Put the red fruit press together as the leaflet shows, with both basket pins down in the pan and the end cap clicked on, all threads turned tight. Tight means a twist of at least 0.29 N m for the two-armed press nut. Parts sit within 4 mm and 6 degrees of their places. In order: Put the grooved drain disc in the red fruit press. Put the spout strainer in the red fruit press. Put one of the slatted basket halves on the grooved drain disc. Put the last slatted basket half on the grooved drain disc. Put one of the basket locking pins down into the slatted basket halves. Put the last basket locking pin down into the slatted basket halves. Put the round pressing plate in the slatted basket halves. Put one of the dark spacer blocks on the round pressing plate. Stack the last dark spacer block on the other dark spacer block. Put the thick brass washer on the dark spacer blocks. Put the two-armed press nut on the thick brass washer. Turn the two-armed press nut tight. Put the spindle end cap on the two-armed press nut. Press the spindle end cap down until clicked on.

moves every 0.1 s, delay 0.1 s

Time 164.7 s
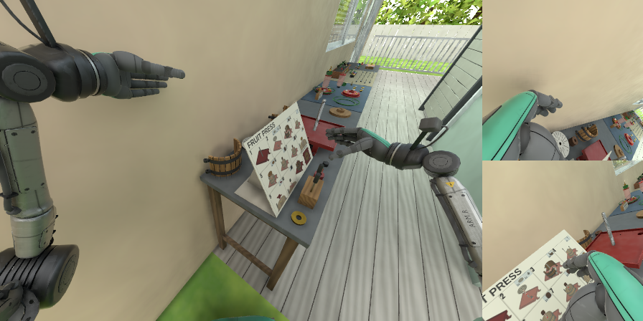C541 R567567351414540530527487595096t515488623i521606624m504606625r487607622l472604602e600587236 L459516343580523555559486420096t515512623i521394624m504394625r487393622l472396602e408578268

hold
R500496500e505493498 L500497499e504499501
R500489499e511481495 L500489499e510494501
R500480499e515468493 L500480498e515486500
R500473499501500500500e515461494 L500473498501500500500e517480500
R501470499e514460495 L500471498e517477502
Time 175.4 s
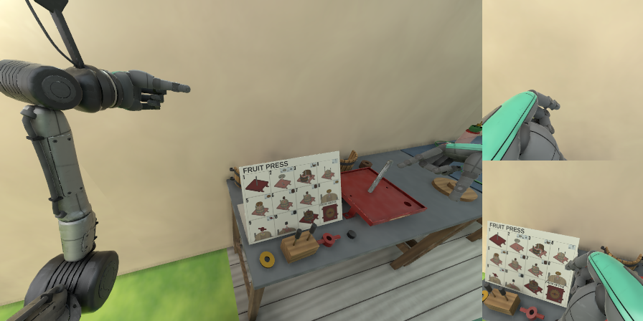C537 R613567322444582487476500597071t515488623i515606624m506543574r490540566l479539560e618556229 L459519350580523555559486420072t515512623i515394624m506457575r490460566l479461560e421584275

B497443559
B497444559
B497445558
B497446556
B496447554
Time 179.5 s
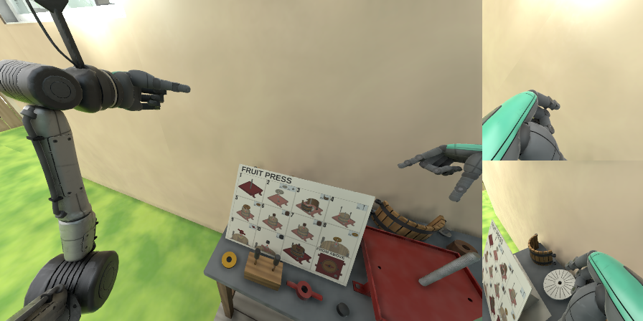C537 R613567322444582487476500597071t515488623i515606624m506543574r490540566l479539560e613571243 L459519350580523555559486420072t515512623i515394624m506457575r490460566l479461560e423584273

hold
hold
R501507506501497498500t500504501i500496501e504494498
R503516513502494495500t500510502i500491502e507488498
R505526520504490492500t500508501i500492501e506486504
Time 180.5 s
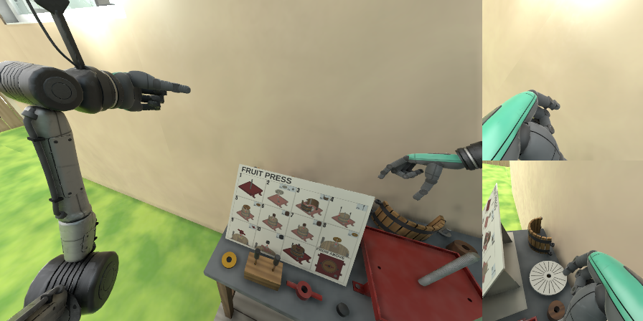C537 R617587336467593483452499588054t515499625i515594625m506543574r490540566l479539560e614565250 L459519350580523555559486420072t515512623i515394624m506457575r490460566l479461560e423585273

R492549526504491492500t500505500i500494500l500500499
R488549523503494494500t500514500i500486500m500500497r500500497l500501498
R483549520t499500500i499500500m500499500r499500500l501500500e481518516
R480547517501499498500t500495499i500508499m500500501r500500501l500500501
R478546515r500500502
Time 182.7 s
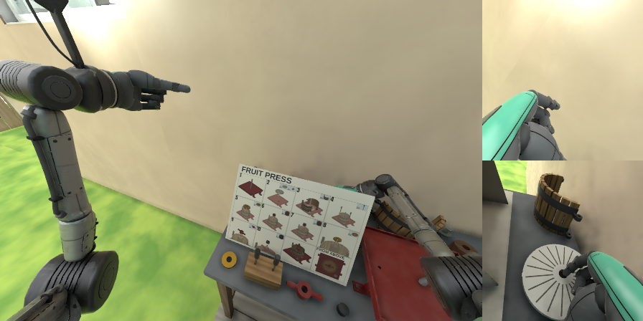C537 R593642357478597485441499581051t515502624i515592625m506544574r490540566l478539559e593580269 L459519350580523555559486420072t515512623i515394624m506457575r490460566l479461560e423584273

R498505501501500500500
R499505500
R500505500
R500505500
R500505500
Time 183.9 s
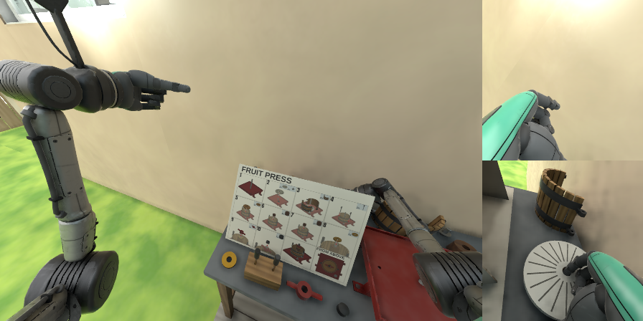C537 R592646357478597486441498581050t515502624i515591625m506544574r490540566l478539559e591580271 L459519350580523555559486420072t515512623i515394624m506457575r490460566l479461560e423584273

Rt500506500i500501500
Rt500505500i500502500
Rt500505500
Rt500502500i500496500
Rt500509500i500487500m500500498r500500498l501500499
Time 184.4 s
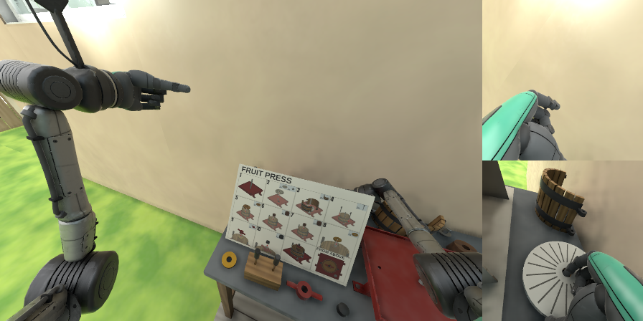C537 R592646357478597486441498581040t515511624i515589625m506544574r490540566l478539559e591580271 L459519350580523555559486420072t515512623i515394624m506457575r490460566l479461560e423584273

Rt501518498i501478499m500500497r500500497l501500497
Rt502526496i502474497m500500497r500500497
Rm500500497r500500497l501500497
Rt502528495i503474496m500500497r500500497
Ri502474496m500500497r500500497l500500498
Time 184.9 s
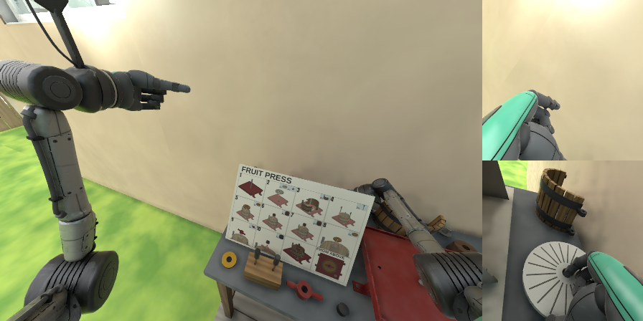C537 R592646357478597486441498581037t515512624i515585625m506544570r490540562l479539556e591580271 L459519350580523555559486420072t515512623i515394624m506457575r490460566l479461560e423584273

Rm500500497r500500497l500500498
hold
Rm500500497r500501497l500501498
R500496500
R500490500m500500497l500501498
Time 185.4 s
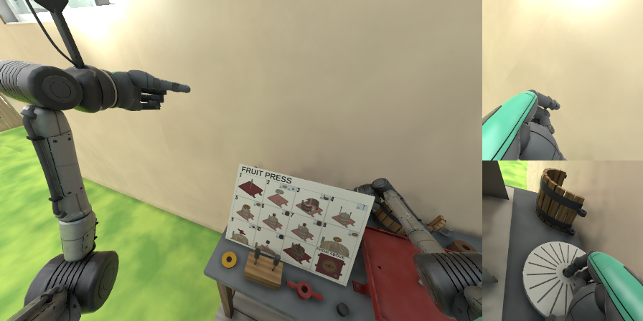C537 R592646357478597486441498581036t515513624i515585625m506544566r490540558l479540553e591580271 L459519350580523555559486420072t515512623i515394624m506457575r490460566l479461560e423584273

R503483498
R509476496t501527495m500501498r499501499l500501499
R517471493
R522468491
R524466489r500502499
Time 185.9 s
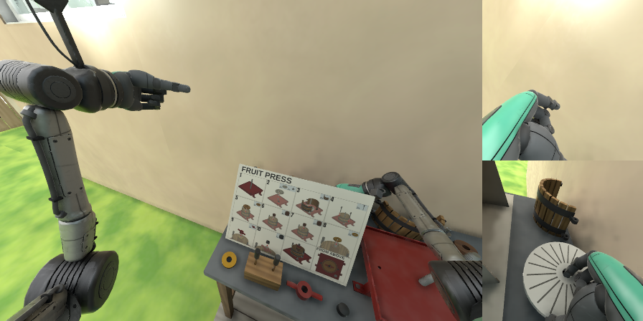C537 R597636355478597486441498581037t515513624i514585625m506545563r490542556l478541551e595580267 L459519350580523555559486420072t515512623i515394624m506457575r490460566l479461560e423584273

R525463488
R525458487
R525454486
R524452484
R525451484
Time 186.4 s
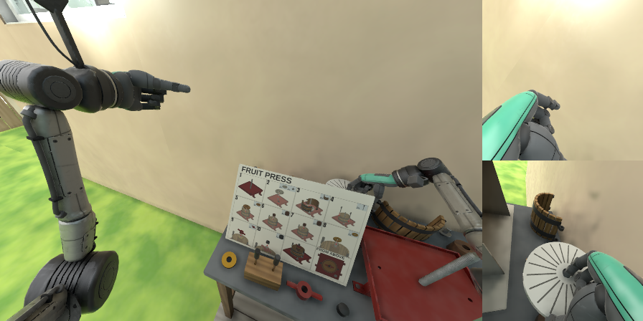C537 R610616349479597486441498581037t515513624i514585625m506545563r490543556l478541551e604574262 L459519350580523555559486420072t515512623i515394624m506457575r490460566l479461560e423584273

R524451484500500501500
R521450483
R515449480500502500500e516484486
R508449477500503500500e516486480
R500450474500504500500
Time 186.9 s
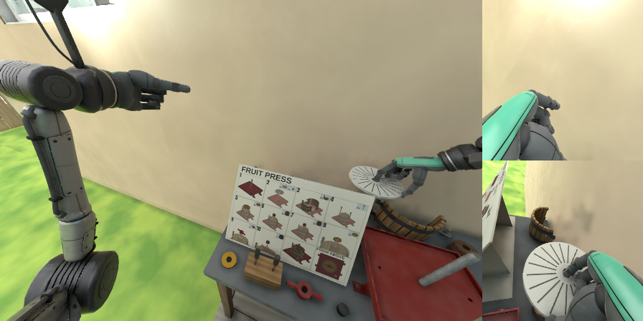C537 R620591339478597487443498582037t515513624i514585625m506545563r490543556l478541551e612566256 L459519350580523555559486420072t515512623i515394624m506457575r490460566l479461560e423584273

R492453471500505501500
R483460467499506501500
R475468462499507501500
R470479459500507501500e496520467
R468488459500507501500e495518463
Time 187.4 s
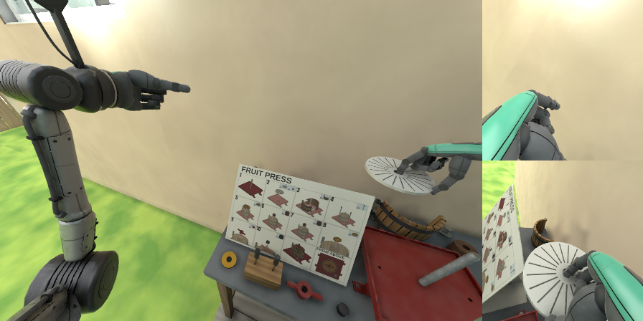C537 R613571323477597490451498587037t515513624i514585625m506545563r490543556l478541551e615567243 L459519350580523555559486420072t515512623i515394624m506457575r490460566l479461560e423584273

R471495464499505501500t500527494i503473496e494515466
R477497472499504501500e493513477
R485499483
R493500493
hold
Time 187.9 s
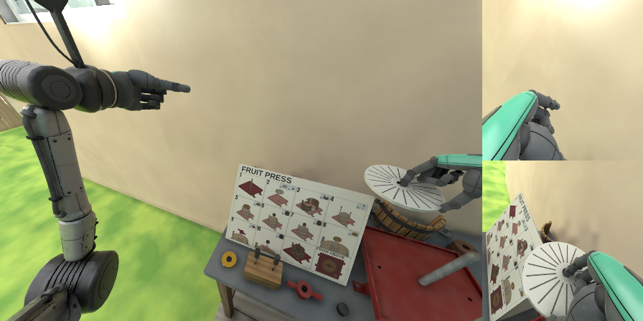C537 R601568309476597491458498591037t514513624i515585625m506545563r490543556l478541551e612574230 L459519350580523555559486420072t515512623i515394624m506457575r490460566l479461560e423584274

hold
hold
hold
B499497499
B496493497
Rt503527495 B493487495
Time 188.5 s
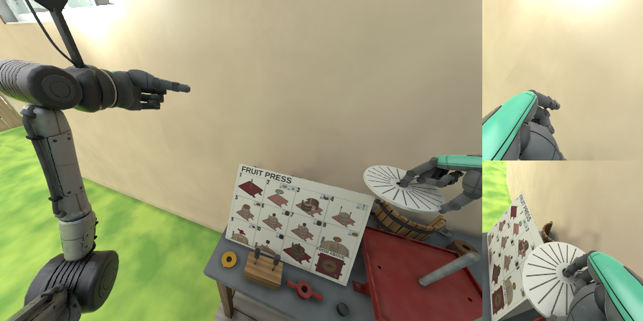C537 R601569309476597491458498591037t514513624i515585625m506545563r490543556l478541551e613575229 L459519350580523555559486420072t515512623i515394624m506457575r490460566l479461560e423584273

B490482493
B487476490
B484472488
B482468487
B480465486
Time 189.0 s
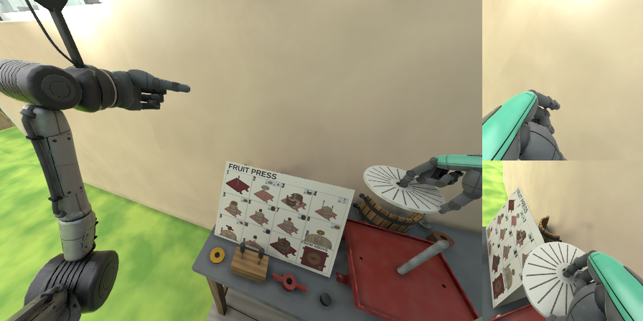C537 R601569309476597491458498591037t514513624i515585625m506545563r490543556l478541551e613575229 L459519350580523555559486420072t515512623i515394624m506457575r490460566l479461560e423584273

B478462484
B477459483
B476457482
B475456482
B475456482
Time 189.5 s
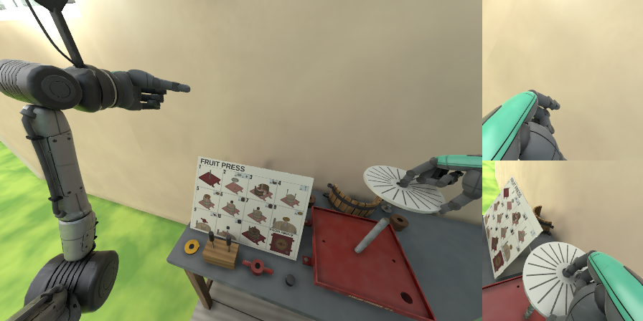C537 R601569309476597491458498591037t514513624i515585625m506545563r490543556l478541551e612575229 L459519350580523555559486420072t515512623i515394624m506457575r490460566l479461560e423584273

B476456482
B476457482
B477459483
B478462485
B480465486
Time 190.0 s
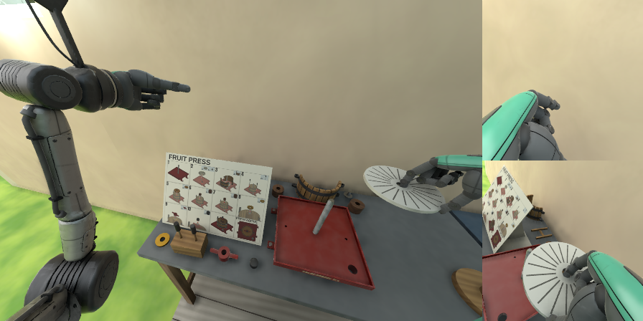C537 R601569309475596491458498591037t514513624i515585625m506545563r490543556l478541551e612575229 L459519350580523555559486420072t515512623i515394624m506457575r490460566l479461560e423584273

B482468487
B485472488
B487477490
B490482493
B493487495
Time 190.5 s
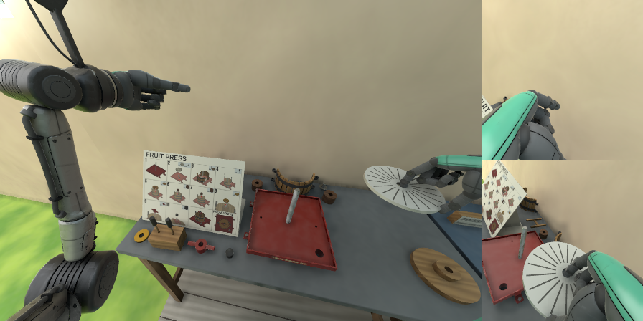C537 R601569309475596491458498591037t514513624i515585625m506545563r490543556l478541551e612575230 L459519350580523555559486420072t515512623i515394624m506457575r490460566l479461560e422584274

B496493497
hold
hold
hold
hold
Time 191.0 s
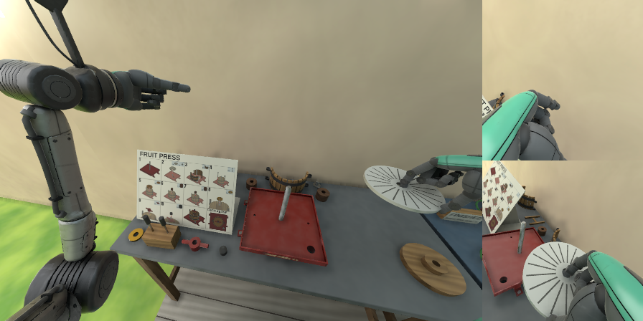C537 R601569309475596491458498591037t514513624i515585625m506545563r490543556l478541551e612575229 L459519350580523555559486420072t515512623i515394624m506457575r490460566l479461560e423584274

hold
hold
hold
hold
Rt503527495i502474496
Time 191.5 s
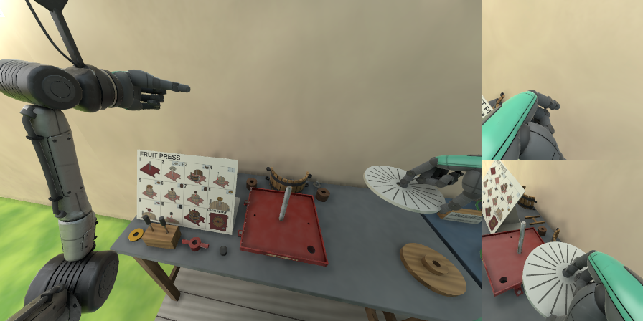C537 R601569309475596491458498591037t514513624i515585625m506545563r490543556l478541551e612575229 L459519350580523555559486420072t515512623i515394624m506457575r490460566l479461560e423584274

hold
R499500499 L501500499t500498501i500502501
R494505497e499501492 L506506496499501502500t500493502i500507502
R486513495e497503484 L513515492499503504500t500488501i500512501
R477522492e492510479 L521525487498505507500t500487500i500511500
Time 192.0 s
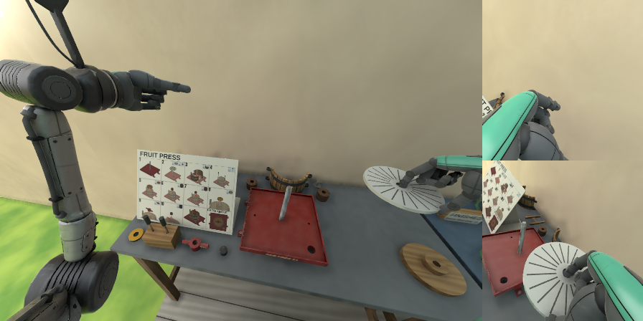C537 R601569308475596491458498591037t515513624i514585625m506545563r490543556l478541551e612575228 L459520349580524555559486420067t515510624i515398625m506457575r490460566l479461560e423585273

R470528489 L527532483497507508500t500491500i500508499
R466532487 L532537481496508510500i499502499
R464534487 L534539481496508510500i499503500
R464535487 L535540480496508511500t500498498i500502500
R465535487 L535540479496508511500t500496500i501512500m500500499l500500499
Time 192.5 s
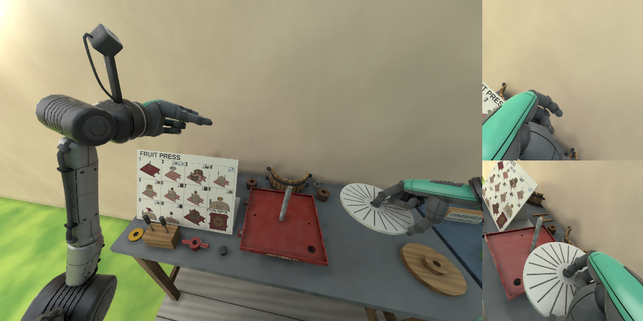C537 R586584303476597491458498591037t515513624i514585625m506545563r490543556l478541551e604583217 L473536341581538544551490415047t515496625i515411625m506457575r490460566l479461560e423591265

R467536488 L534540479496508511500t500501500i500501500l500499500
R470537489 L534541480497508510500t500499500
R475538491 L535541480497509510500
R480539492 L535540480497509511500t500499500e499505489
R485539494 L535540480497508511500l500501500e499503492
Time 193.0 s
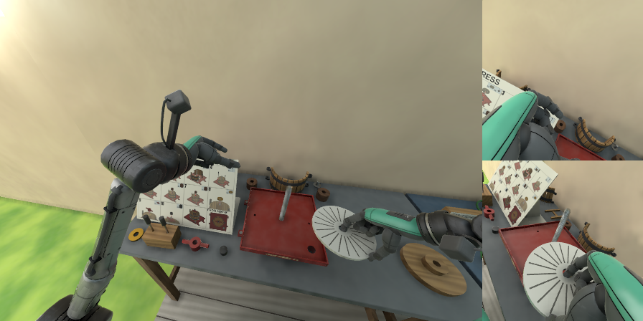C537 R570602298475596491458498591037t515513624i514585625m506545563r490543556l478541551e593589204 L491558330578555530540494409044t515494625i515413625m506457574r490460566l478460560e423597256

R489538496501501500500 L535540480498508511500
R492538497 L536541480498508511500
R494537497 L536540480498508511500
R495531498t500527495 L536540480498508511500
R497524499 L535541480499508511500
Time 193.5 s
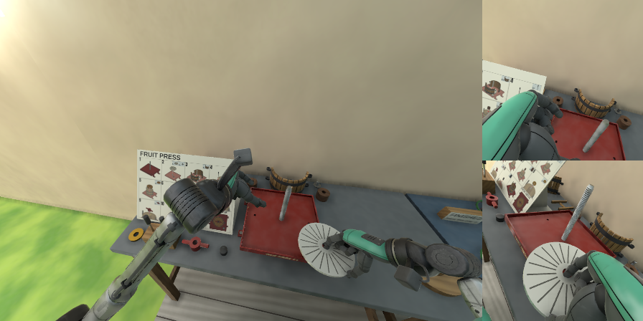C537 R564622296475596491459498591037t515513624i514585625m506545563r490543556l478541551e585590197 L508579320568571518528497404044t515494625i515413625m506457574r490460566l478461560e425599253

R498513500 L535541479499508511500
R499505500 L535541479499508511500e514502501
L536540479499508511500e516501503
L535540480499508511500
L529541484499507509500
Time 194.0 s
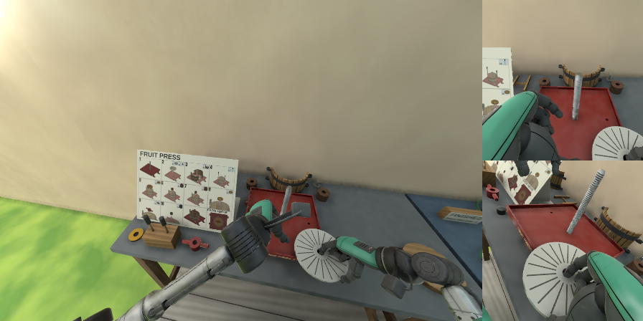C537 R563629295475597492459497591037t514513624i514585625m506545563r490543556l478541551e583590196 L526601309555583508515500401044t515494625i515413625m506457574r490460566l478461560e432601252

L521542488499505506500
L510536493500503503500
L503527497500501501500
L499516500
Le497499501
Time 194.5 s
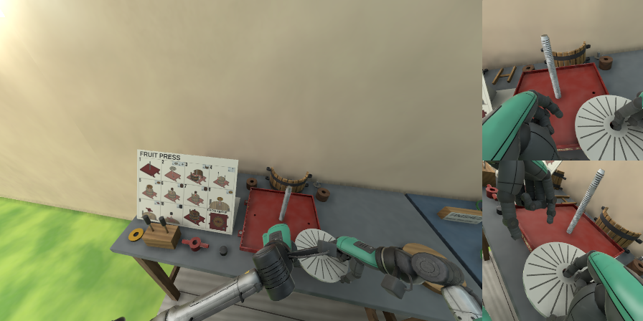C537 R563629295475597492459497591037t514513624i514585625m506545563r490543556l478541551e583590196 L535620303547588504508500400044t515494625i515413625m506457574r490460566l478461560e436602249

hold
L500499500
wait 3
L500499500
hold
L500499500
hold
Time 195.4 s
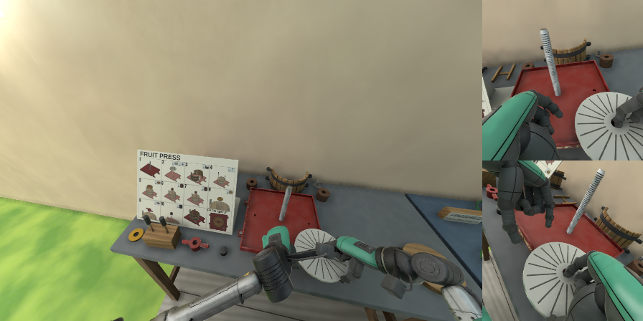C537 R563629296475597492459497591037t514513624i514585625m506545563r490543556l478541551e583590196 L535621303547588504508500400044t515494625i515413625m506457574r490460566l478461560e435602250

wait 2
R499501501
R498503502
R498504503
R498503502
R499503501
R500504500
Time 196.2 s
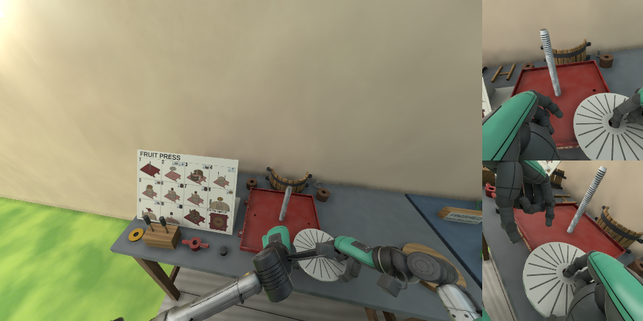C537 R562631296475597492459497591037t514513624i514585625m506545563r490543556l478541551e582591196 L535621303547588504508500400044t515494625i515413625m506457574r490460566l478461560e435602250

R500504500
R500503500
R500499500
hold
hold
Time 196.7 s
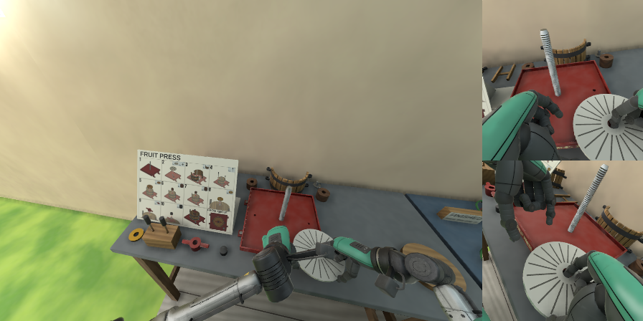C537 R562632297475597492459497591037t514513624i514585625m506545563r490543556l478541551e582591197 L535621303547588504508500400044t515494625i515413625m506457574r490460566l478461560e435602250

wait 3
R500500500t502518498i502483499
Rt500504500i500496500
R500501500t500499500i500501500
Rt500499500i500501500
Rt500499500i500502500
R500500500t500498500i500502500
Rt500491500i500506500m500499503r500499502l500499501
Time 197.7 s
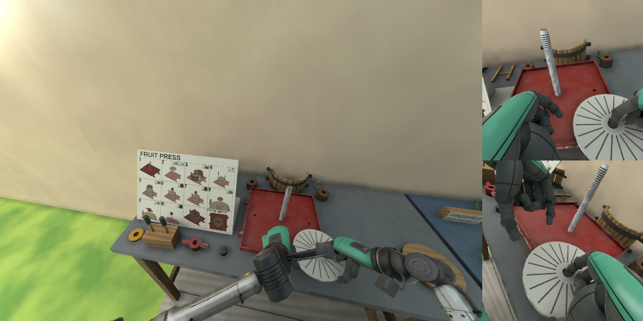C537 R562632297475597492459497591041t514510624i514588625m506545563r490543556l478541551e582591197 L535621303547588504508500400044t515494625i515413625m506457574r490460566l478461560e435602250

Rt500492500m500499507r500496503l501497503
Rt500495500i500502500m500498507r500499505l501498505
Rt501500500i501498500m500500506r500499504l500499503
Rm500500505r500501505l500500502
Ri500499500l501499502
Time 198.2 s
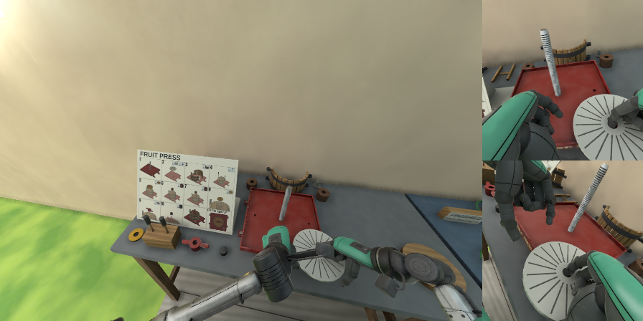C537 R562632297475597492459497591049t515503624i515591625m506543571r490541561l478539555e582591197 L535621303547588504508500400044t515494625i515413625m506457574r490460566l478461560e435602250

Rr500500503l501500502
Rr500500502
Rl500500502
Rr500499501
Rr500499501l500500501
Rl500501501
R500496500
R501490500
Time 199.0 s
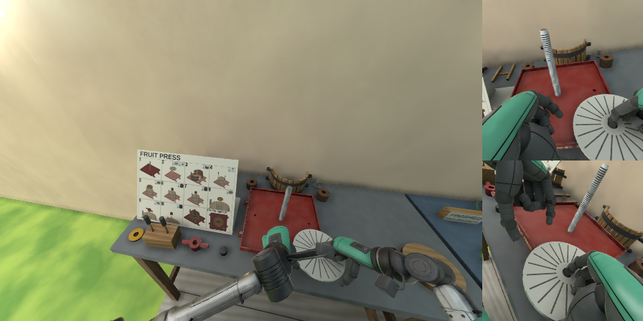C537 R562632297475597492459497591049t515503624i515591625m506543574r490540566l479539559e582591197 L535621303547588504508500400044t515494625i515413625m506457574r490460566l478461560e435602250

R505484502499501501500
R510481505498504503500
R516481510498508505500
R521484513498511507500
R524490514497512507500
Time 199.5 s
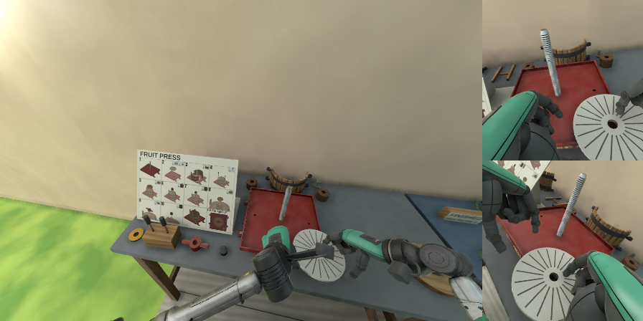C537 R567624299470595492466497594049t515503624i515591625m506543574r490540566l479539560e584591199 L535621303547588504508500400044t515494625i515413625m506457574r490460566l478461560e435602250

R526496514497512507500
R525500514497512507500
R525501514497512507500
R521501512498510506500
R516501509499508505500
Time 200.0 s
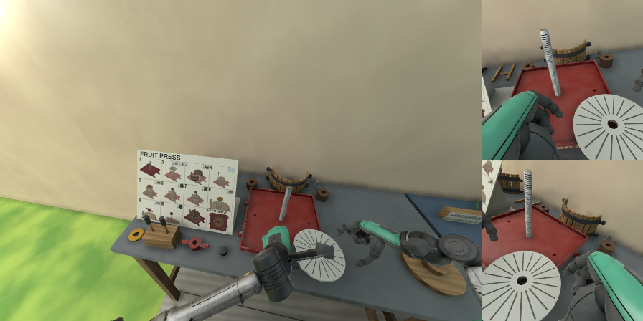C537 R579622306457590494486500599049t515503624i515591625m506543574r490540566l479539560e586593205 L535621303547588504508500400044t515494625i515413625m506457574r490460566l478461560e435602250

R509501505499505503500
hold
hold
hold
R498507500t500503500i500497500 L502507501
R495515500t500507500i501493500r500500499l500500499 L504515502
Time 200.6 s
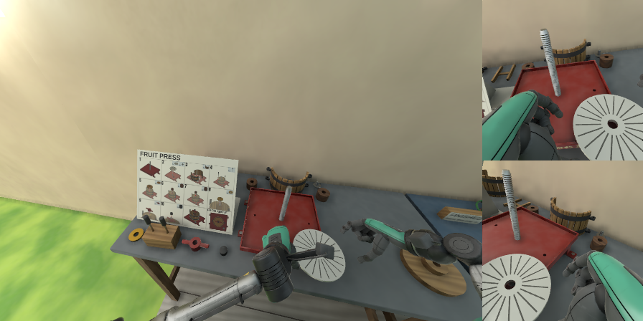C537 R582623308453588496492500600049t515503624i515591625m506543574r490540566l479539560e586594207 L535621303547588504508500400044t515494625i515413625m506457574r490460566l478461560e435602250

R493519500t500502500i500498500r499500500l501500500 L506521502
R492518499501500499500r499500500 L506521502
R492515499501500499500r500500501 L508518502
R490512499 L511512502
R489507499 L512505502
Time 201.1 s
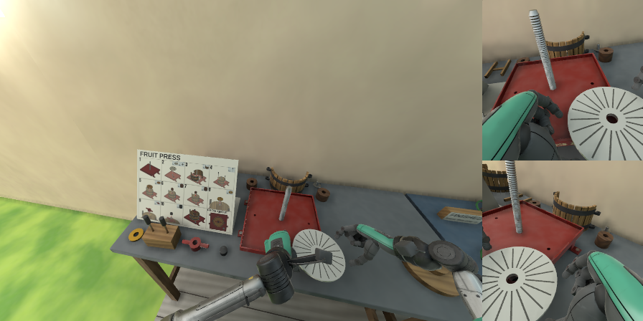C537 R579631308454589497492500600044t515506624i515588625m506543574r490540566l479539560e583595206 L538630304547588503508500400044t515494625i515413625m506457574r490460566l478461560e437603248

R489503499 L511501501
L507500501
Rt500501500 L503500500
R499500500i501499500 Lt500498500i501506501
Rt502502500 Lt501492500i502512500m500500498r500500498l501499498
